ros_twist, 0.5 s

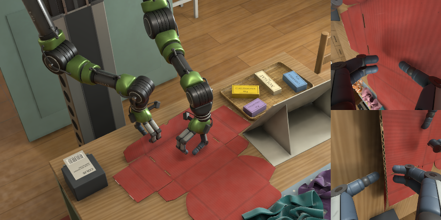R 476 -32 43, 37 5 -93, 92 10 38, 25, tips 0 -21 129, 12 21 130, -12 21 130. L 603 41 31, 10 -61 -79, 3 79 -61, 41, tips 0 36 135, 12 -22 130, -12 -22 130. Base. Camera 1532 -592 1293, -63 38 -68, 57 82 -7

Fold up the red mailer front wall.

right_twist: {linear: {x: -0.002, y: 0.007, z: 0.000}, angular: {x: -0.01, y: 0.03, z: -0.02}}
right_gripper: {position: 0.016}
right_thumb: {thumb_x: 0.000, thumb_y: 0.008, thumb_z: 0.000}
right_index: {index_x: 0.000, index_y: -0.006, index_z: 0.001}
right_middle: {middle_x: 0.000, middle_y: -0.006, middle_z: 0.001}
left_twist: {linear: {x: 0.000, y: 0.001, z: 0.000}, angular: {x: 0.00, y: 0.00, z: 0.00}}
left_gripper: {position: 0.029}
left_thumb: {thumb_x: 0.000, thumb_y: -0.025, thumb_z: -0.010}
left_index: {index_x: 0.000, index_y: 0.000, index_z: 0.000}
left_middle: {middle_x: 0.000, middle_y: 0.000, middle_z: 0.000}
cmd_vel: {linear: {x: 0.000, y: 0.000}, angular: {z: 0.000}}
